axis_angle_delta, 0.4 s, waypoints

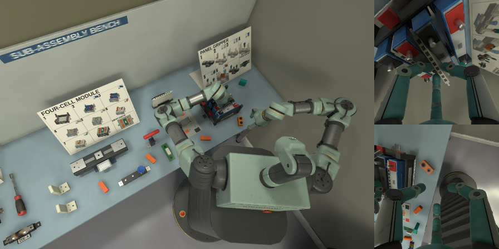R 396 -103 171, 18 6 -98, -93 -30 -19, 52, tips 0 -34 147, 29 17 146, -29 17 146. L 549 51 128, 32 -41 -85, 82 58 2, 19, tips 0 20 145, 14 -9 143, -14 -9 144. Base. Camera -121 347 1218, 41 -7 -91, 6 -99 10

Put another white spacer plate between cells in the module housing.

right position: 0.0 0.0 0.0; gripper: 5.2; thumb: 0.0 0.0 0.0; index: 0.0 0.0 -0.1; middle: 0.0 0.0 0.0
left position: 0.0 0.0 -0.1; gripper: 3.6; thumb: 0.0 0.7 0.2; index: 0.9 -0.5 0.4; middle: -0.8 -0.4 0.3
base: 0.0 0.0 0.0
